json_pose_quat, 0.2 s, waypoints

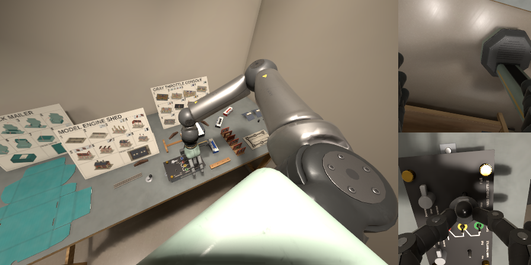R 445 -224 84, 0 -1 -100, -99 17 0, 14, tips 0 -17 145, 23 80 144, 0 15 146, -23 78 145. L 317 483 384, 0 0 -100, 0 -100 0, 126, tips 0 76 145, 23 -74 147, 0 -74 147, -23 -74 147. Base. Head -34 49. Camera 118 -44 740, 54 -37 -75, -57 -82 0
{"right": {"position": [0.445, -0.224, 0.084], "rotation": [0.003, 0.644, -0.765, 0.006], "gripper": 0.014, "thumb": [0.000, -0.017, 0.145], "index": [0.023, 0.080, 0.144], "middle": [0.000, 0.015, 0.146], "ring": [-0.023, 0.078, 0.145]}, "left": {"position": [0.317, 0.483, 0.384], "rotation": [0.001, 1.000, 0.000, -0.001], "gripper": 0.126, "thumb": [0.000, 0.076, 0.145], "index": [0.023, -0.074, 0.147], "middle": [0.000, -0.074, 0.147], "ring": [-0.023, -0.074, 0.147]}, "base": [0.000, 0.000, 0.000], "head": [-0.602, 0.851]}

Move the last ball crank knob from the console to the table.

{"right": {"position": [0.459, -0.183, 0.089], "rotation": [0.004, 0.644, -0.765, 0.006], "gripper": 0.000, "thumb": [0.000, -0.005, 0.140], "index": [0.023, 0.079, 0.145], "middle": [0.000, -0.002, 0.140], "ring": [-0.023, 0.079, 0.145]}}
